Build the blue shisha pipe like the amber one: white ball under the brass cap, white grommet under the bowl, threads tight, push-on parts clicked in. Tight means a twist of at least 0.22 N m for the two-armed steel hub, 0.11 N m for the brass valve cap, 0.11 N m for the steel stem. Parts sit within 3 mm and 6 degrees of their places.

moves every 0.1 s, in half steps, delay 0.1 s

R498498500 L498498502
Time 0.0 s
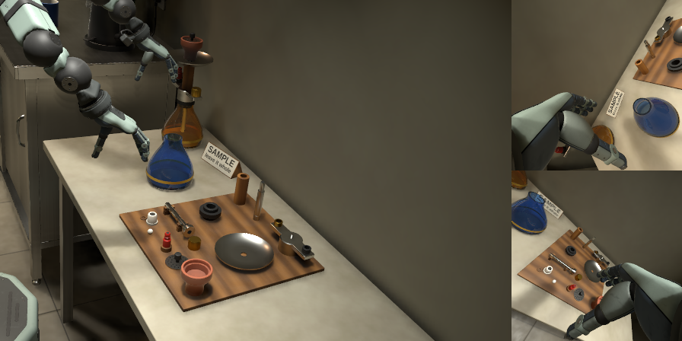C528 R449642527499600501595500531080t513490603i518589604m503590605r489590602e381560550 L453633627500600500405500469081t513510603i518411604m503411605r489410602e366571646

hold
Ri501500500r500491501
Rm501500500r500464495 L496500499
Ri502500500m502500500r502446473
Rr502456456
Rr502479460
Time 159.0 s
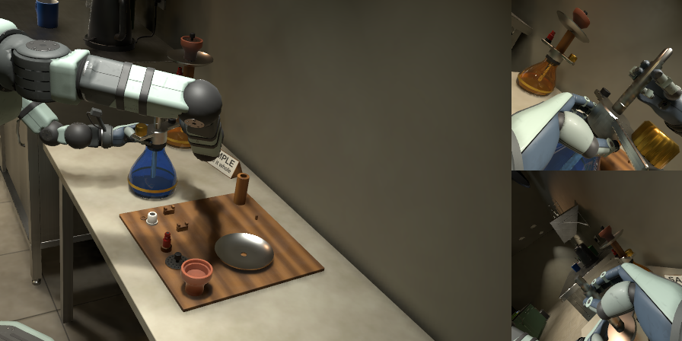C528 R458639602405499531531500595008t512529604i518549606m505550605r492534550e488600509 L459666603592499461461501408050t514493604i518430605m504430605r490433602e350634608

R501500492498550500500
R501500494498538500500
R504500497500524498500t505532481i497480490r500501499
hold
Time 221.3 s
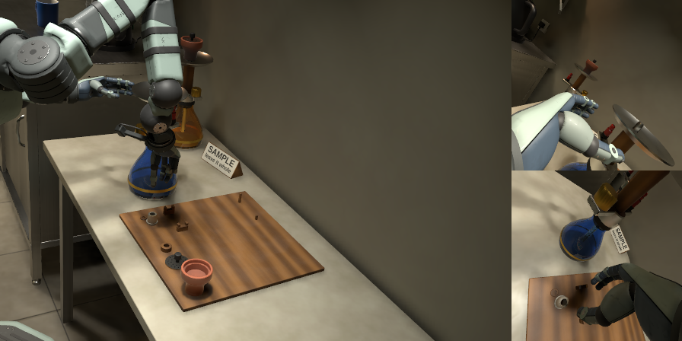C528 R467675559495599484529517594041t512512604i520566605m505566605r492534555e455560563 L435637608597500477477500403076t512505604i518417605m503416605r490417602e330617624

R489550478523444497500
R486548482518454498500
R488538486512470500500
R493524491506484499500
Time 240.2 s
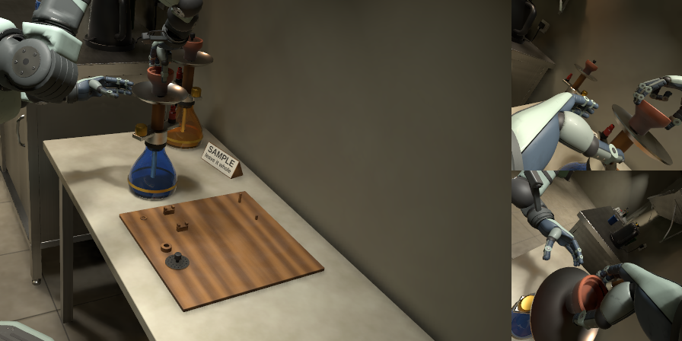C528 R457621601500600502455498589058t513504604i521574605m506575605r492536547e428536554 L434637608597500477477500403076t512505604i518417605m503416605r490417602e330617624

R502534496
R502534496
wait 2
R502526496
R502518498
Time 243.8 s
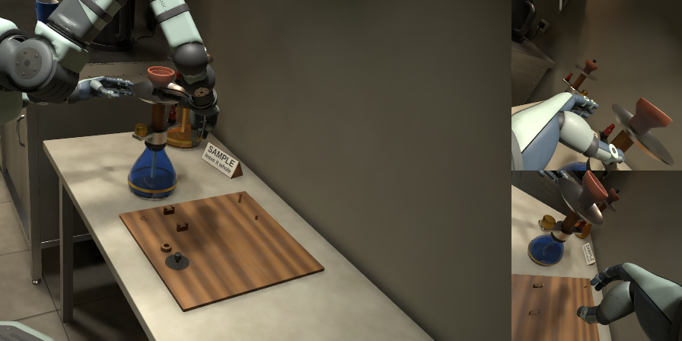C528 R489641552499600501527500596037t513514605i520563605m505564605r492534556e452537537 L435637608597501477477500403076t512505604i518417605m503416605r490417602e330617624

R497596409498540500500t500501500i500499500m500498500r500500499
R493598412498540500500t500503500i500499500m500498500
R488602418500538498500t500498500i500501500m500501500r500500501
R483604425500532498500t500499500i500501500r500500501
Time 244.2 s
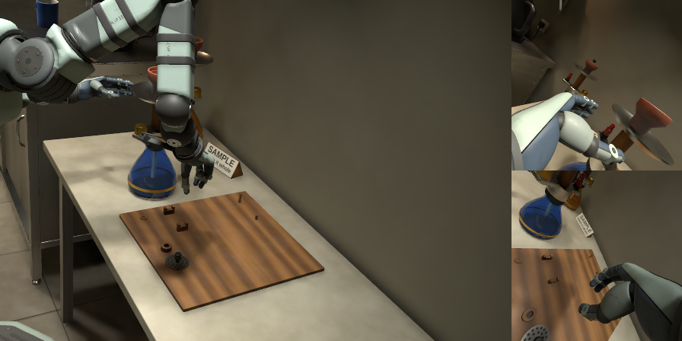C528 R489662532500600501555500583030t513518605i520561605m505561605r492534555e471551526 L435637608597501477477500403076t512505604i518417605m503416605r490417602e330617624

R483600439500524500500
R484592454500516500500
R488568470498508500500
R492542487
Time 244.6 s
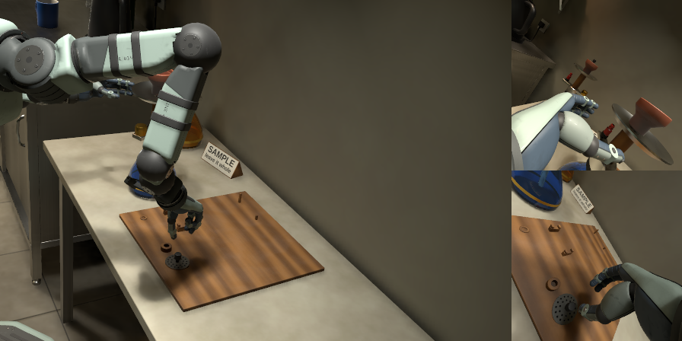C528 R487684520500600501568500573032t513517605i520561605m505562605r492534556e484572507 L435637608597501477477500403076t512505604i518417605m503416605r490417602e330617624

R495520495500502500500
hold
hold
hold
hold
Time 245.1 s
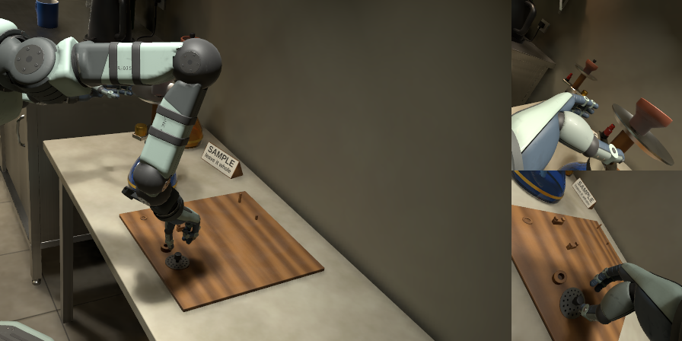C528 R486688519500600500569500573032t513517605i520562605m505562605r492534556e485578502 L435637608597500477477500403076t512505604i518417605m503416605r490417602e330617624

R498506500500498500500
R498516500t500502500i500498500m500499500
R500528498t500505500i500495500m500495500
R500536498t500505500
R498530500t500505500i500495500m500495500
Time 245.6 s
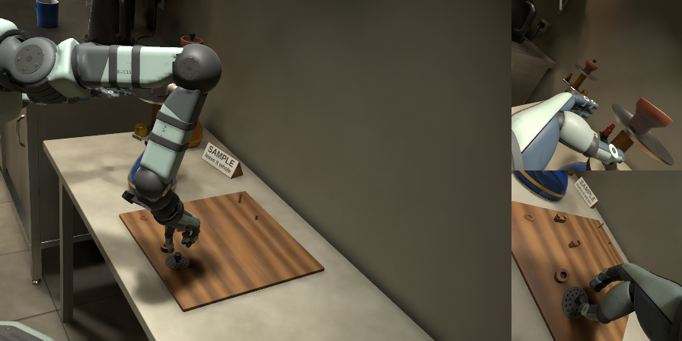C528 R486691519500600500568500573028t513519605i520560605m505560605r492534556e486581500 L435637608597500477477500403076t512505604i518417605m503416605r490417602e330617624

R496520499t500504500i500495500m500495500
R498510500t500504500i500495500m500495500
Rt500504500i500495500m500495500
Rt500505500i500495500m500495500
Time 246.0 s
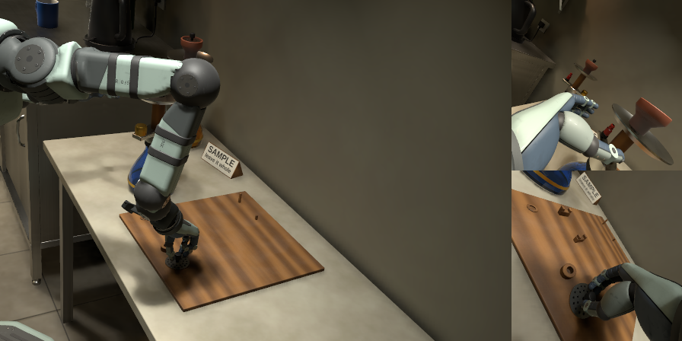C528 R487696519500600500568500573017t513524605i520553605m505554605r492534556e486586497 L435637608597500477477500403076t512505604i518417605m503416605r490417602e330617624

Rt500505500i500495500m500495500
Rt499500500i500494500m500499500
Rt500502500i500497500m500499500
Rt500508498i499498499m500497499r500500499
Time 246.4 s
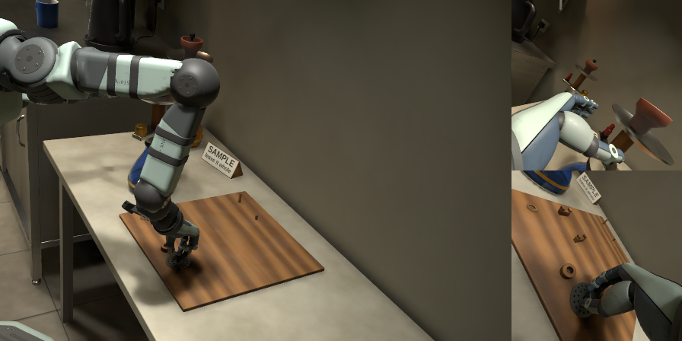C528 R487696519500600500568500573010t513526605i520549606m506550606r492534556e486586497 L435637608597500477477500403076t512505604i518417605m503416605r490417602e330617624

Rt501514496i499497498m499494498r500500497
Rt501513496m499494497
Ri499494498m500493497
Rr500500498
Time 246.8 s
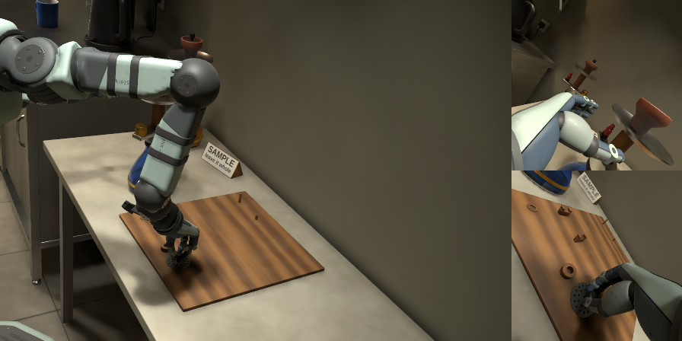C528 R487696519500600500568500573008t513528605i520548605m505550606r492534553e486586497 L435637608597500477477500403076t512505604i518417605m503416605r490417602e330617624

R496490498r500500498
R496480499500498498500t500512496m499493497r500500498
R498460504500494498500
R499436506500490500500r500500498
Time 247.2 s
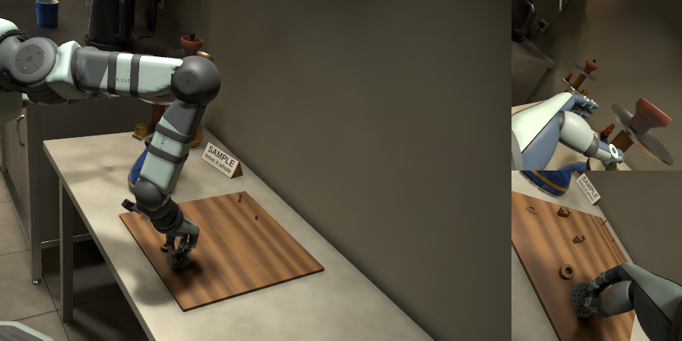C528 R486694519500600500567499574008t513528605i520548605m505550606r492534551e486582500 L435637608597500477477500403076t512505604i518417605m503416605r490417602e330617624

R498408516500484500500
R497390526500476500500e472402575
R493384537500468500500m500492497r500501498
R492384547500464500500t501514495i498493497m500491496
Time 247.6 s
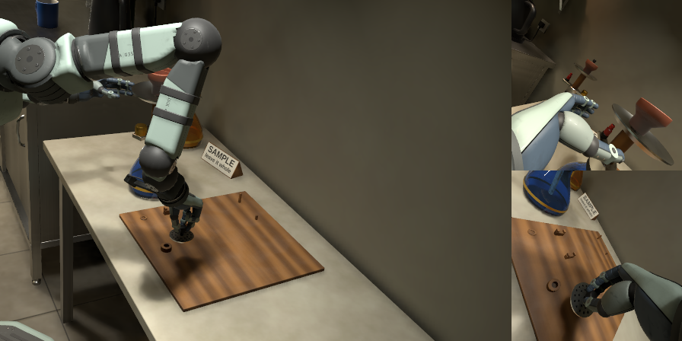C528 R487677523500600500558500581007t513529605i520548605m505550606r492534549e483568511 L435637608597500477477500403076t512505604i518417605m503416605r490417602e330617624

R489386559500462500500t501515495
R484394566500462500500r500501499
R476398576502462500500
R472402579502460500500r500501499
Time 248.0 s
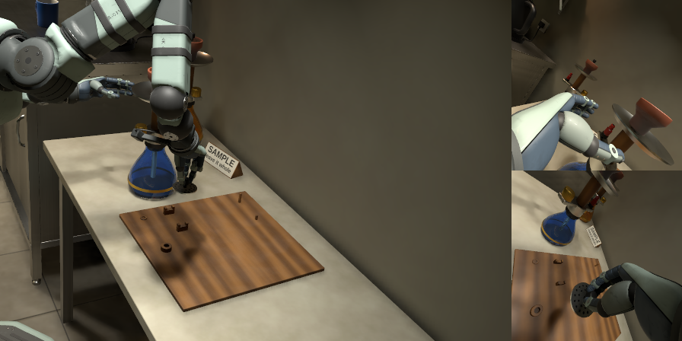C528 R484653535500600500533500594007t513528605i520547605m505550606r492535548e467547529 L435637608597500477477500403076t512505604i518417605m503416605r490417602e330617624

R467408583500462500500
R465410586500462500500
R462414590500462500500
R460418592502462500500
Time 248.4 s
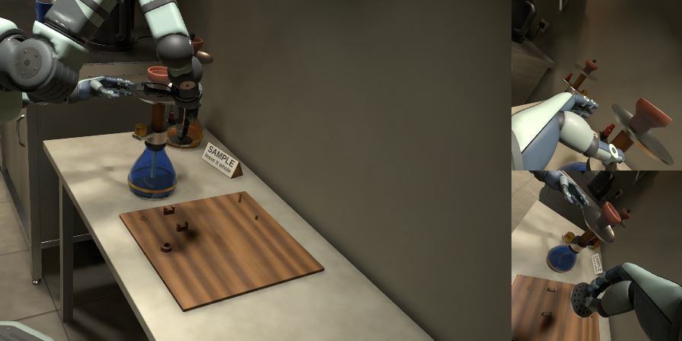C528 R477633553500600500505500600007t513528605i520547605m505550606r492536547e445534541 L435637608597500477477500403076t512505604i518417605m503416605r490417602e330617624

R460424594502462500500
R457426597502462500500e447486501
R457432599500464500500e462490497
R459440600502466498500
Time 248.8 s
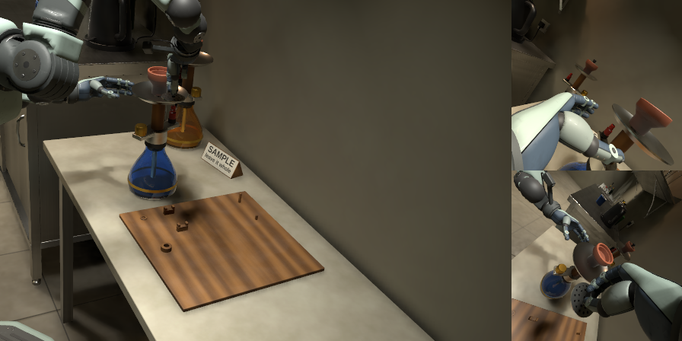C528 R468616574500600500476500597007t513528605i520547605m505550606r492536547e429530544 L435637608597500477477500403076t512505604i518417605m503416605r490417602e330617624

R461460598502474500500e495504509
R466482591502482500500e507506511
R475500569502490500500e508510517
R482512546
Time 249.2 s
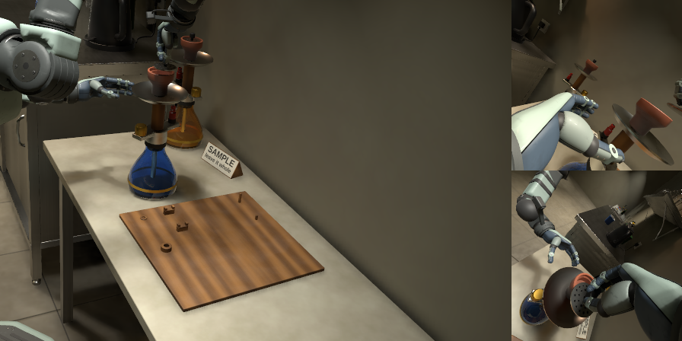C528 R460607595500600500457500590007t513528605i520547605m505550606r492536547e426530545 L435637608597500477477500403076t512505604i518417605m503416605r490417602e330617624

R489516523
R495512505
R498506498
hold
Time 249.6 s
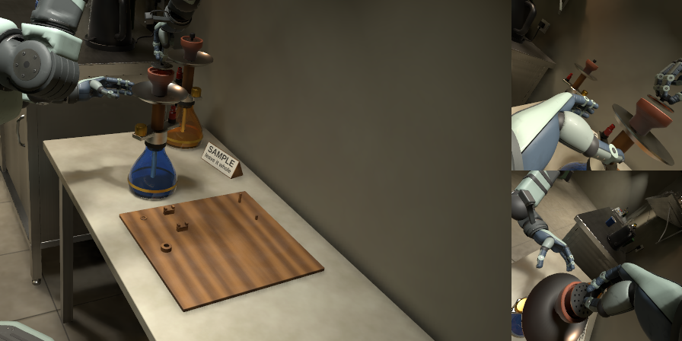C528 R458610602500600500455500589007t513528605i520547605m505550606r492536547e426532548 L435637608597500477477500403076t512505604i518417605m503416605r490417602e330617624

hold
hold
R498500498
R497504496
R497506496
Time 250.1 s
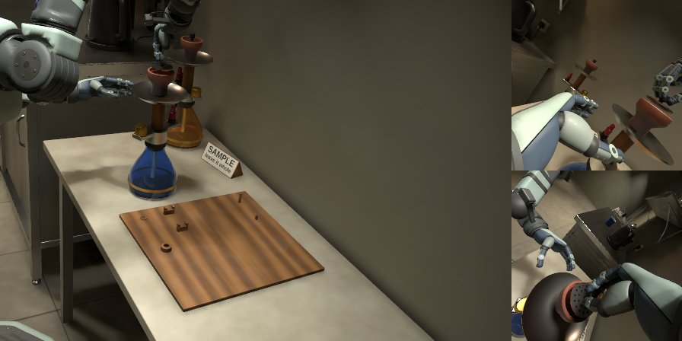C528 R458611602500600501455499590007t513528605i520547605m505550606r492536547e426532548 L435637608597500477477500403076t512505604i518417605m503416605r490417602e330617624

R499504496
R498506498
R498510498500498500500t500515495i499494498m500491496
R498512498
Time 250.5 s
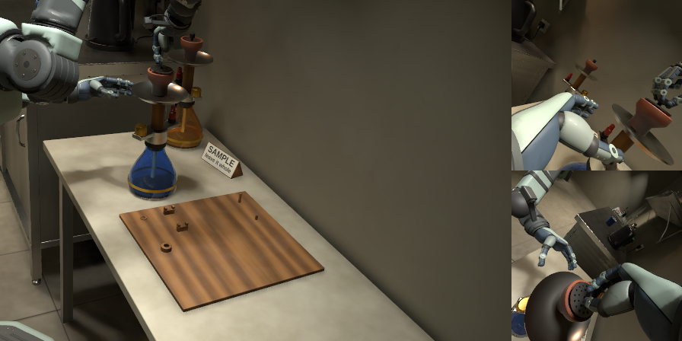C528 R458613602500600501455499590007t513528605i520547605m505550606r492536547e426532549 L435637608597500477477500403076t512505604i518417605m503416605r490417602e330617624

R498510498
hold
R496500499
hold
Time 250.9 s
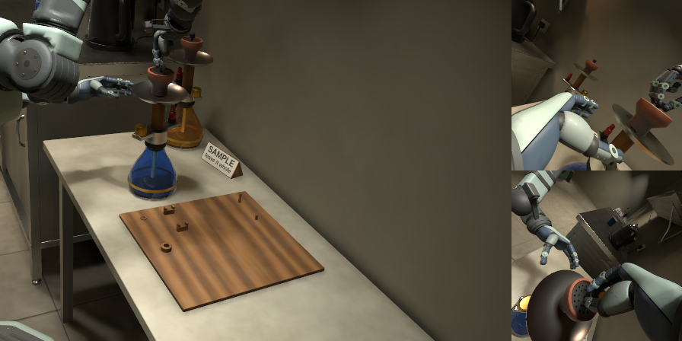C528 R458615602500600501455499589007t513528605i520547605m506550606r492536547e427533550 L435637608597500477477500403076t512505604i518417605m503416605r490417602e330617624

hold
R498498498500502500500t500512497i499495499m499493497 L494498499
R498498498500504500500t500504499i500498500m500497499 L488498500
R498498498t500499500i500501500m500501500 L479498503
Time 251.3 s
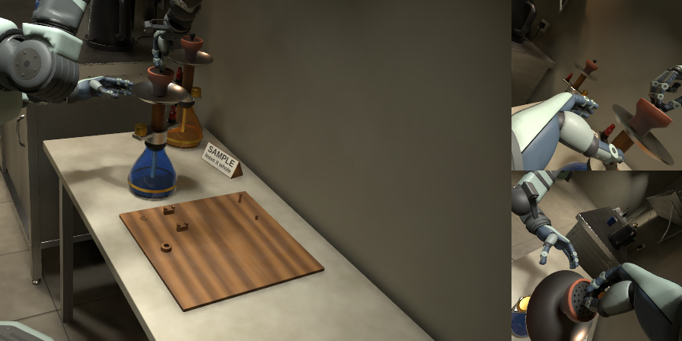C528 R458615602500600501456499590008t513528605i520547606m505550606r492536547e427533550 L434637608597500477477500403076t512505604i518417605m503416605r490417602e330617624

R498498498500498498500 L473498505
R498494498m500501500 L467498506
R498486498500498500500t500500499i500501500m500501500 L465498506
R503476492t500497500i500504500m500503500 L465498506
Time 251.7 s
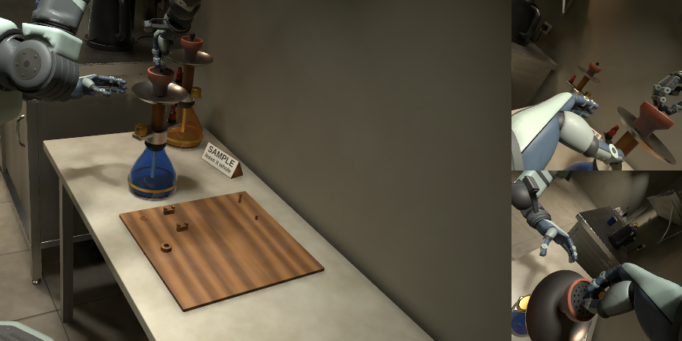C528 R458614602500600500455500589011t513526605i520549606m506552606r492536547e427533550 L428637610597501477477500403076t512505604i518417605m503416605r490417602e326616625

R512470483t500499500i500502500m500501500 L469498504
R526472471t500496500i500505500m500503500r500499501 L477500503
R537476460t500494500i500507500m500505500r500499504 L488500502
R548482452t500492500i500510500m500508500
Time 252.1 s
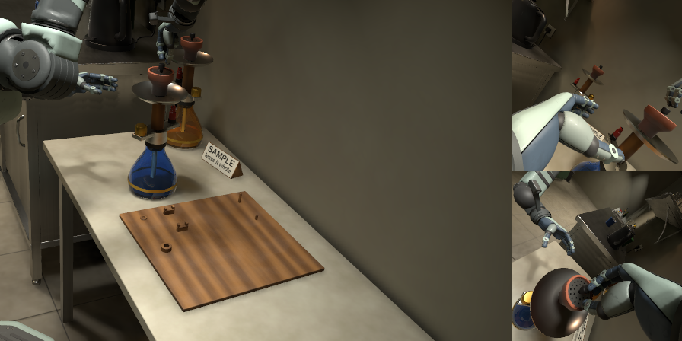C528 R462608598500600501455499589017t513524605i520553606m506554606r492535547e428531546 L423637611597501477477500403076t512505604i518417605m503416605r490417602e320615626

R555486444t500490500i500511500m500510499r500499505 L498498498
R556488441t500489500i500512500m500511499r500499505
R554488442t500488500i500512500m500512500
R549488448t500489500i500511500m500511500
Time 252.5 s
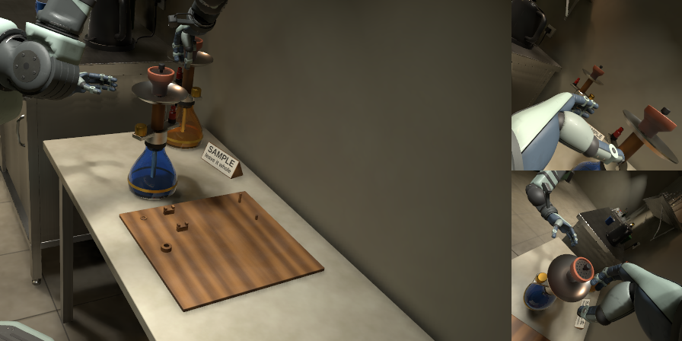C528 R474605586500600501455499589041t513512605i520566606m506566605r492534554e437530539 L423637611597501476476500403076t512505604i518417605m503416605r490417602e319615626

R542492457r500500501
R528494469r500500501e528504471
R517494480e519502474
R505496491e510500487
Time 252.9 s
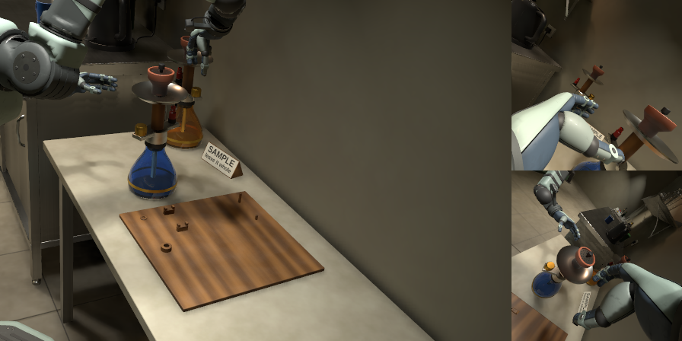C528 R483604578500600501455499589059t513503605i520575606m506575605r492534555e444531532 L423637611597501476476500403076t512505604i518417605m503416605r490417602e319615626

hold
hold
hold
hold
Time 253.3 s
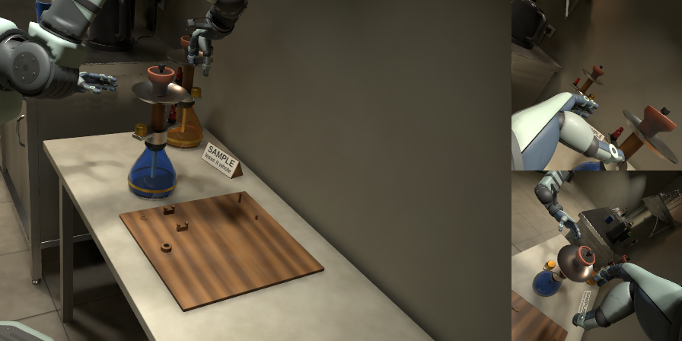C528 R483604578500600501455499589059t513503605i520575606m506575605r492534555e445531530 L422637611597501477477500403076t512505604i518417605m503416605r490417602e319615626

hold
L498500498
hold
L498500498
